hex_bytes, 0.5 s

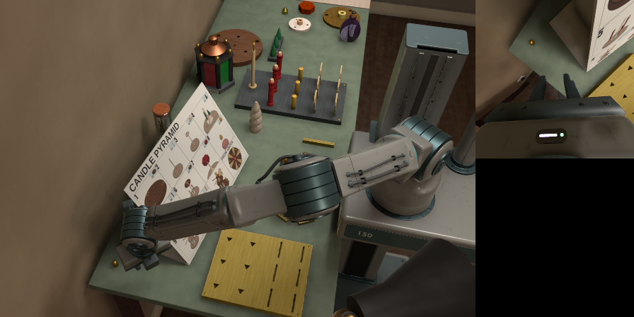R -224 1029 566, -12 97 22, 85 -1 52, 35. Base. Camera 1145, 0 76 65, 100 0 0

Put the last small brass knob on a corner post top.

A9E571B188A882A562AE8800800800
